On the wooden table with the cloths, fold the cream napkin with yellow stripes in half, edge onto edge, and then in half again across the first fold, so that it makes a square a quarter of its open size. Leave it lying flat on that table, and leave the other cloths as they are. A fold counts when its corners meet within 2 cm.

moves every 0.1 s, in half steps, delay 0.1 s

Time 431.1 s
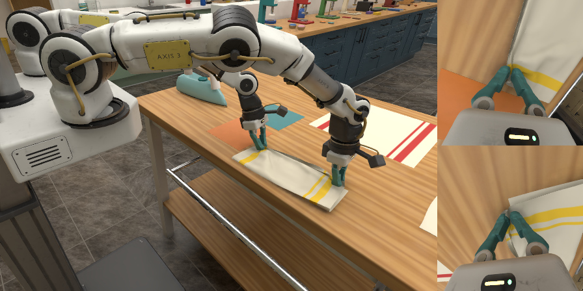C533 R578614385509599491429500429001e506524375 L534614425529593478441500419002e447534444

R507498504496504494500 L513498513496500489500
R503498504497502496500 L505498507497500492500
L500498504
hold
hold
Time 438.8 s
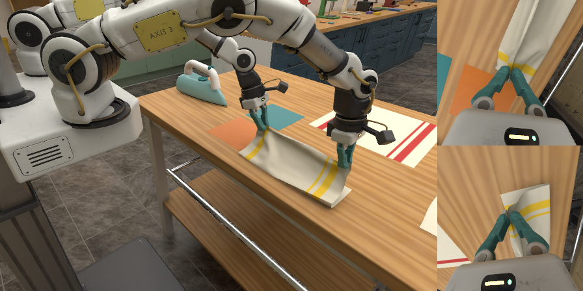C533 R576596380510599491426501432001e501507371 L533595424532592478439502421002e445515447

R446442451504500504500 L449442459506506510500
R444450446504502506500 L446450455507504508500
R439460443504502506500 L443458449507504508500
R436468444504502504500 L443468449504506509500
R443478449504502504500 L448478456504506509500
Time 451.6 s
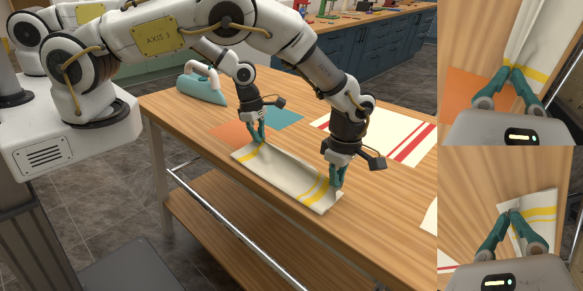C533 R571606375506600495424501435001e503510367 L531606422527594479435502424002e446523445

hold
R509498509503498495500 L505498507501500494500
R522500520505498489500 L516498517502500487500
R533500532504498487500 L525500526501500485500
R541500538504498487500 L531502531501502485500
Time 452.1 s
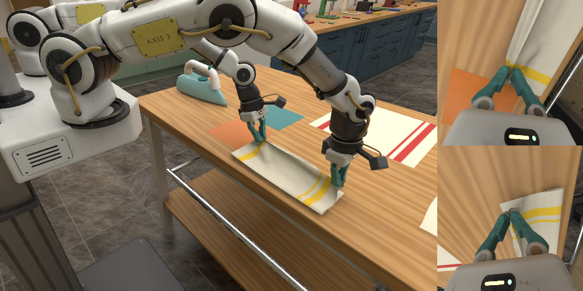C533 R573606377509600497425505434001e503511367 L533606423530593480435505424002e447524446

R543502539504498487500 L533502532501502485500
R539502535504498487500 L530502530501502485500
R530500529504500487500 L522500522501500485500
R522496522504500487500 L516498517501500485500
R512496512503498490500 L506496510501500489500
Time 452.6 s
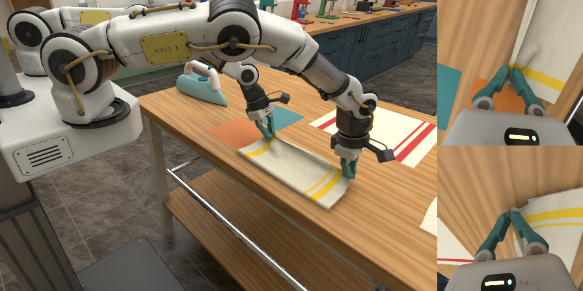C533 R584607386520598501427516434001e505518371 L541607431542589480435513425002e447530448

hold
R498498499501500498500
R496498498
hold
hold
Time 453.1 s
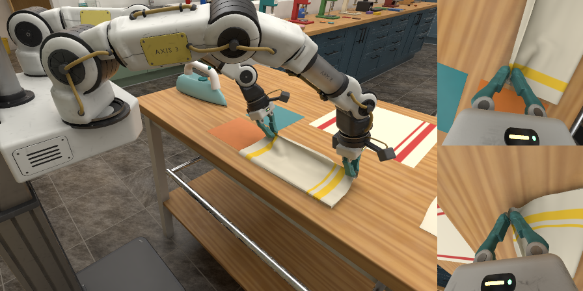C533 R586607387524597503428520434001e505519372 L543607432546587480436517425002e447530449

hold
hold
hold
hold
hold
hold
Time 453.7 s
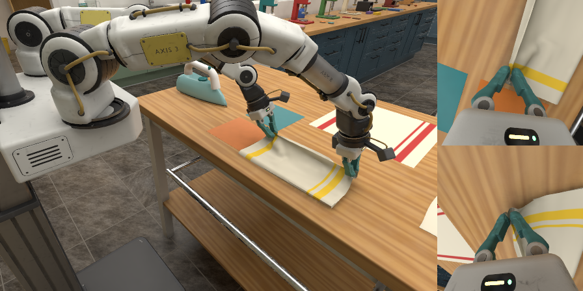C533 R586607387524597503428520434001e505519372 L543607432546587480436516425002e447530449

hold
hold
hold
hold
hold
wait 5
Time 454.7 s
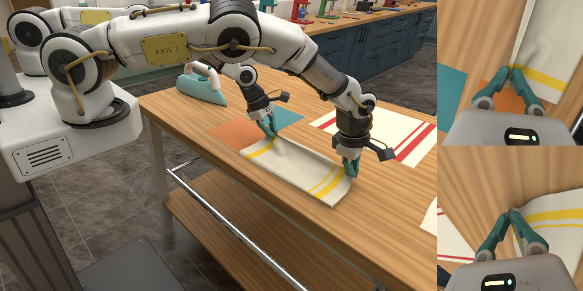C533 R586607387524597503428520434001e505519372 L543607432546587480436516425002e447530449

hold
hold
hold
hold
hold
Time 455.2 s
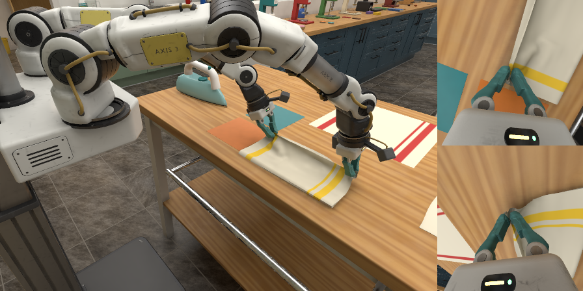C533 R586607387524597503428520434001e505519372 L543607432546587480436516425002e447530449

hold
hold
hold
hold
hold
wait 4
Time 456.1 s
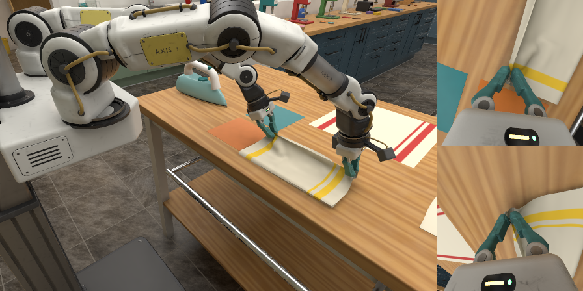C533 R586607387524597503428520434001e505519372 L543607432546587480436516425002e447530449

hold
hold
hold
hold
hold
hold
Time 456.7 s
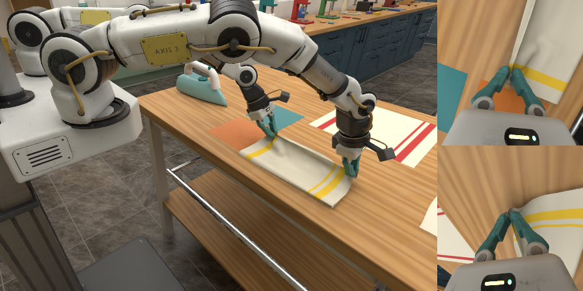C533 R586607387524597503428520434001e505519372 L543607432546587480436516425002e447530449

hold
hold
hold
R488484492499500502500 L488484492501500503500
R477470484 L478470485502500505500
R467454472500498504500 L468454475504500511500
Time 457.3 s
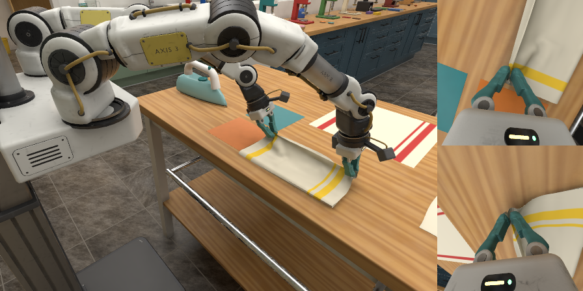C533 R585607387523597502428519434001e505518371 L542606431545587480436516425002e447529449

R459446466498498508500 L458446468505502513500
R452442461499500511500 L452442461506502514500
R445444457499500511500 L448442456505502516500
R440448450499498511500 L440448450505500518500
R435454443499498511500 L434456445505500518500
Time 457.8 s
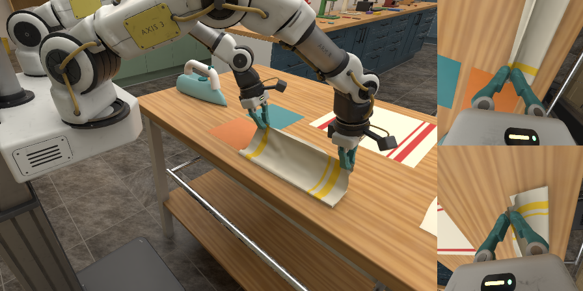C533 R575594378518598502427514433001e499502365 L533594423535592483434512426002e444512445

R429468440499498511500 L427470439507500517500
R426482437499498511500 L426482439506502519500
R425498436499500511500 L426500437506502519500
R425512436498500513500 L426514437505502518500
R431528441498498513500 L431528441505500516500
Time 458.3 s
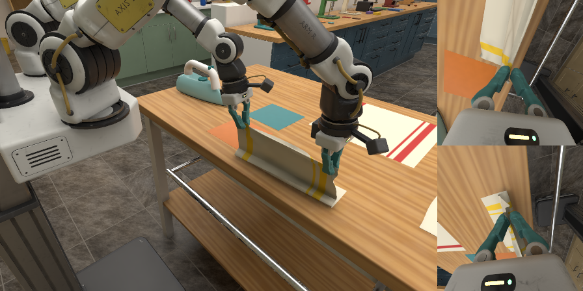C533 R558588363509600501427508432001e489490357 L515587408521597488432506427002e439499437

R437538447499498511500 L436536448505500516500
R449536459498498508500 L449538459505500513500
R461530470499500506500 L462530468504502511500
R477516484 L478516482
L489504495501500503500
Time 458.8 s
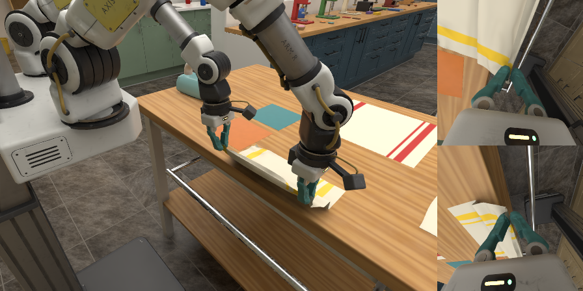C533 R544596350501600500428501431001e486490351 L501596395509599492431501427002e438500429

hold
hold
hold
hold
R498498499
L500500500
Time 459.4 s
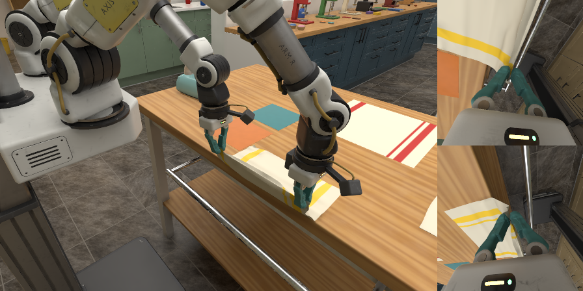C533 R543597350500600500427501431001e486490350 L500597395507599493431500427002e438501429

R498498499
hold
hold
hold
hold
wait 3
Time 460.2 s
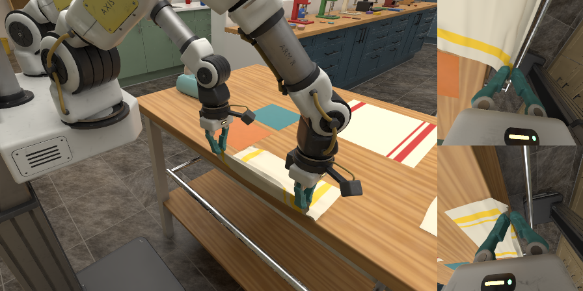C533 R543597349500600500427501431001e486490350 L501597395507599493431500427002e439501429

hold
hold
hold
hold
hold
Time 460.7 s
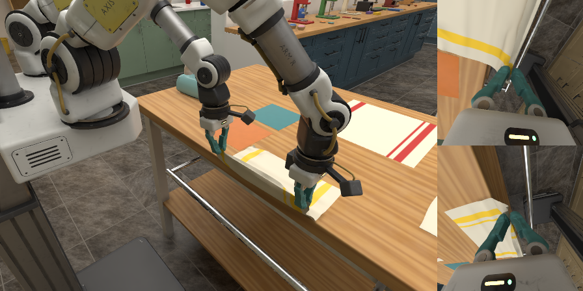C533 R543597349500600500427501431001e486490350 L501597395507599493431500427002e439501429

hold
hold
hold
hold
hold
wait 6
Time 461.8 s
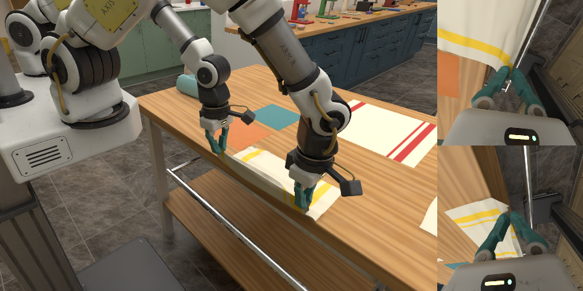C533 R543597349500600500427501431001e486490350 L501597395507599493431500427002e439501429

hold
hold
hold
hold
hold
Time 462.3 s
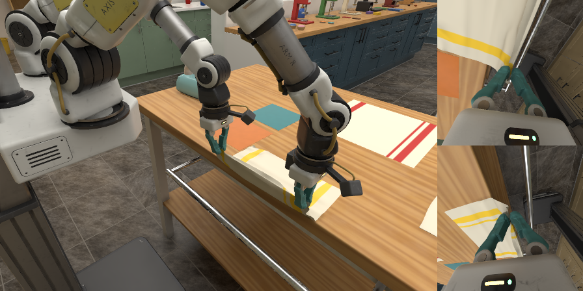C533 R543597349500600500427501431001e486490350 L501597395507599493431500427002e439501429

hold
hold
hold
hold
hold
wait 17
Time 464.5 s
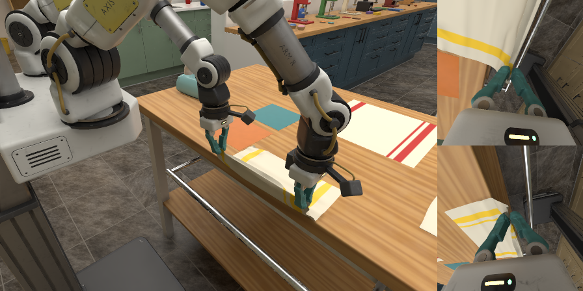C533 R543597349500600500427501431001e486490350 L501597395507599493431500427002e439501429

hold
hold
hold
hold
hold
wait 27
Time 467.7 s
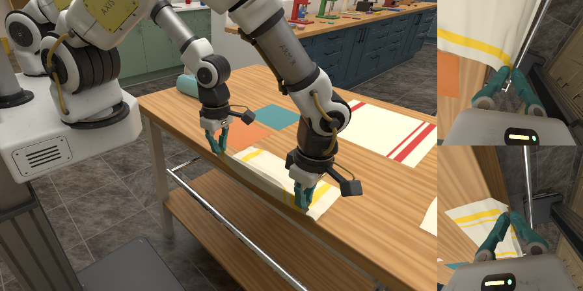C533 R543597349500600500427501431001e486490350 L501597395507599493431500427002e439501429

hold
hold
hold
hold
hold
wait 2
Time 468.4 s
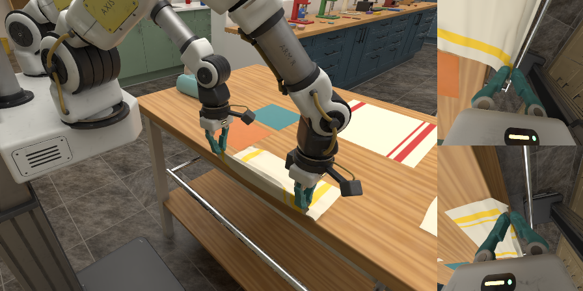C533 R543597349500600500427501431001e486490350 L501597395507599493431500427002e439501429

hold
hold
hold
hold
hold
